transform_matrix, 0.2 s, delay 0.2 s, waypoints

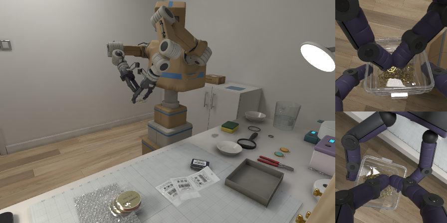R 400 189 202, -4 74 -67, 85 38 37, 0, tips 0 -10 145, 0 4 146. L 397 202 164, 17 -53 -83, -95 -30 -1, 61, tips 0 47 146, 0 -31 147. Camera 891 1013 428, -61 -72 -32, -77 64 3
right matrix: -0.532 0.846 -0.039 0.400 0.553 0.382 0.741 0.189 0.641 0.373 -0.670 0.202; gripper: 0.000; thumb: 0.000 -0.010 0.145; index: 0.000 0.004 0.146
left matrix: 0.248 -0.953 0.173 0.397 -0.793 -0.303 -0.529 0.202 0.557 -0.006 -0.831 0.164; gripper: 0.061; thumb: 0.000 0.047 0.146; index: 0.000 -0.031 0.147

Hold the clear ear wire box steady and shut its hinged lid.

right matrix: -0.532 0.846 -0.036 0.398 0.552 0.379 0.743 0.194 0.642 0.376 -0.668 0.183; thumb: 0.000 -0.007 0.144; index: 0.000 0.001 0.145
left gripper: 0.047; thumb: 0.000 0.021 0.142; index: 0.000 0.003 0.134
